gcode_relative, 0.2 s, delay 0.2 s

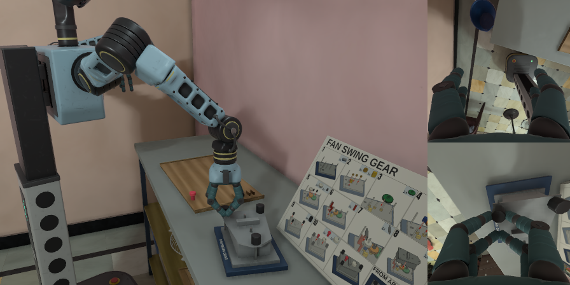R 252 -585 96, -5 -7 -100, 82 -57 0, 16, tips 18 -16 131, 19 16 130, -19 5 127, -19 -5 127. L 342 334 298, 0 0 -100, 0 -100 0, 112, tips 19 66 131, 19 -66 131, -19 -66 131, -19 66 131. Base. Camera -239 -1246 555, 54 78 -31, 82 -57 -1

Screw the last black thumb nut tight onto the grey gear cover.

T1 G91 G1 X-1.3 Y7.7 Z0.0 A-0.1 B0.1 C-23.7 S0.9
T2 G91 G1 X-0.3 Y0.1 Z0.1
